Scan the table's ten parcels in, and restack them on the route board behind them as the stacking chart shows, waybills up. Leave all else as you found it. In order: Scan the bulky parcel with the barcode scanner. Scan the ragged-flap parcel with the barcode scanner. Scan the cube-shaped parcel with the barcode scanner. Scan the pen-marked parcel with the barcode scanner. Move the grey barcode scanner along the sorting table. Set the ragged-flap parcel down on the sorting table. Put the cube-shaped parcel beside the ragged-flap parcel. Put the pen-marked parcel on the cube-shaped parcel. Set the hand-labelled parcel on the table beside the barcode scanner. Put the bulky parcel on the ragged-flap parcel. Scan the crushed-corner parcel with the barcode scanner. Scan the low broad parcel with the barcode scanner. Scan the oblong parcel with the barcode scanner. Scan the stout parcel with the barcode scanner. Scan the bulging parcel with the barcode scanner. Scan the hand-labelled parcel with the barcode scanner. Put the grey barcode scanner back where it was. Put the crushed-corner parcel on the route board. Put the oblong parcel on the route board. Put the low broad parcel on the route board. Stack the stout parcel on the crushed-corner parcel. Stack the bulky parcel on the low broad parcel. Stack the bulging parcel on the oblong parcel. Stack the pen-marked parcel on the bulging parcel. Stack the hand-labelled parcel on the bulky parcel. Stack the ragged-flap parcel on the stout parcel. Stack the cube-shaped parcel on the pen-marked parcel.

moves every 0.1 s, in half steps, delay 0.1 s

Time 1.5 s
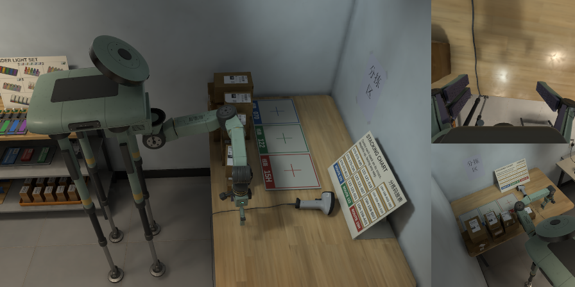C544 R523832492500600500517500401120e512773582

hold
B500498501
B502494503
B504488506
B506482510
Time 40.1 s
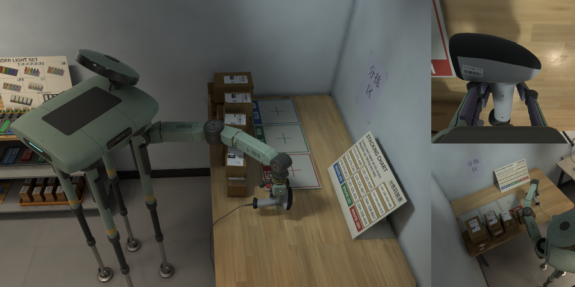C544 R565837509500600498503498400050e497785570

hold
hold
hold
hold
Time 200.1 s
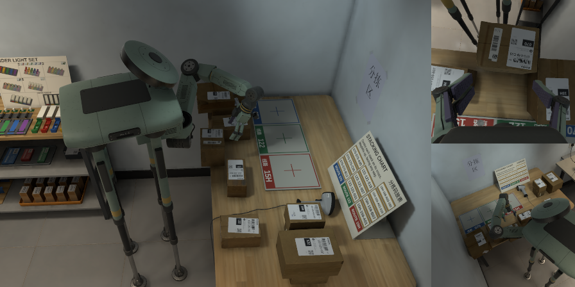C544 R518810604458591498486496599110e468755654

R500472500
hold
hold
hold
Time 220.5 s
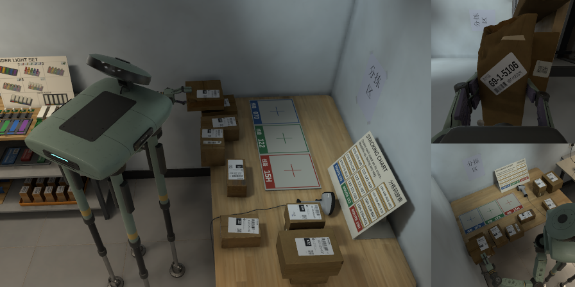C544 R459824697599502510498600500077e365859614

R502422499
R526426500
R556446500501500497500
R587476500500502500500e519480549
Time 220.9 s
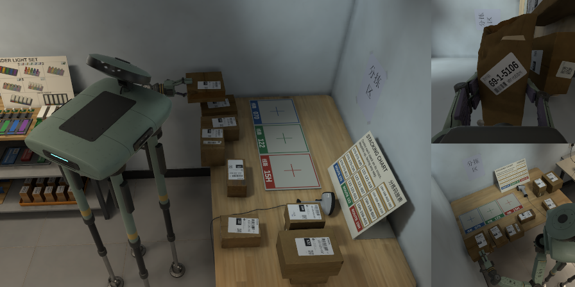C544 R462810697599502511498600500077e361852620

R604500499499502503500e529482553
R611512500500502504500e535484552
R608514499502502504500e541482554
R613514500502502504500e546480556
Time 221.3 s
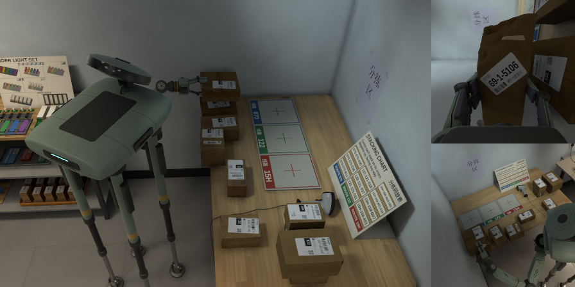C544 R485810697599507509493600499077e365846632

R609512501499500503500e550476557
R611512500500502504500e557472556
R607514502502502504500e562474554
R609514501501502502500e568472552
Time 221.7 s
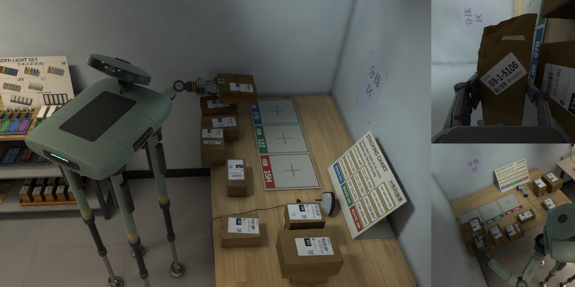C544 R509812697599512507488599499077e376839645

R613514500499502503500e573470549
R611512500500500504500e581470546
R609514501500500504500e585472540
R609512501502502504500e591472535
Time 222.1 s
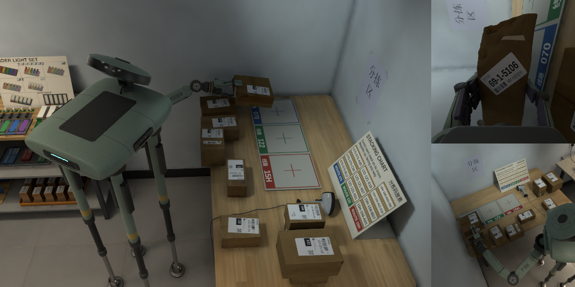C544 R533816697598517507483599498077e391831656

R609512501502502504500e594474527
R608512499500500504500e598476521
R605512501500500504500e600478514
R583508501e581484507
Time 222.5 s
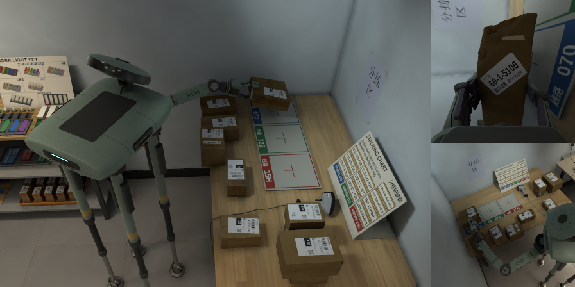C544 R560819697597523504477597498077e417822664

R560506503502500499500e561492500
R531504502e534500498
R507500501e511504500
Re502506499
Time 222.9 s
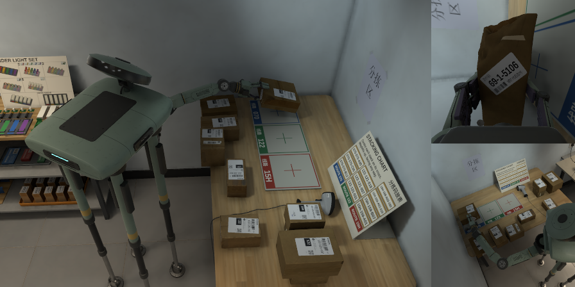C544 R568820697597524504476597499077e425820664

R498498501
R500502500
R506516499498500496500
R512532502
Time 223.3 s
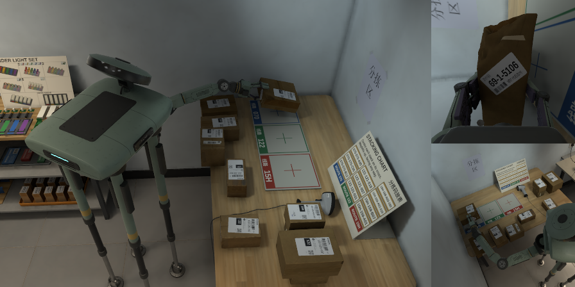C544 R568821697597524505476597499077e425820664

R515544500
R516546502500500496500
R514538498
R509528501
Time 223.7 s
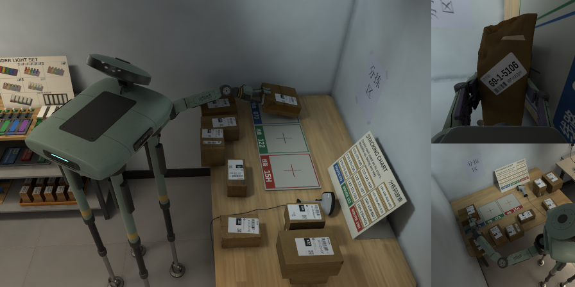C544 R572831697597523504477597498077e429827661

R504516500500500496500
R502512499
hold
hold
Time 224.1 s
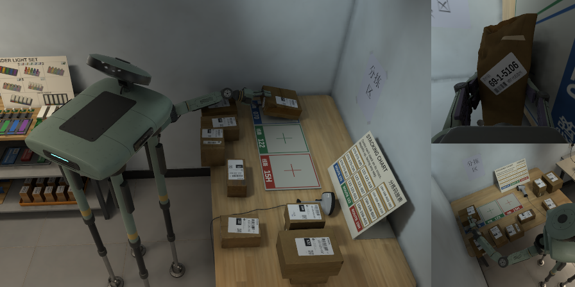C544 R573835698597523504477597498077e430829660

hold
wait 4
R499494498
hold
hold
